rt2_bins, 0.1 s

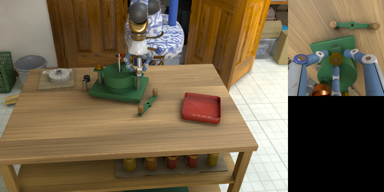R 546 -98 122, 0 1 -100, 51 -86 -1, 45, tips 0 -30 146, 26 15 147, -26 15 146. Base. Camera 1601 -176 761, -80 8 -59, 8 100 2

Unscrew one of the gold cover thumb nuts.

0 128 128 129 128 128 85 175 128 128 128 128 128 128 128 128 128 128 128 128
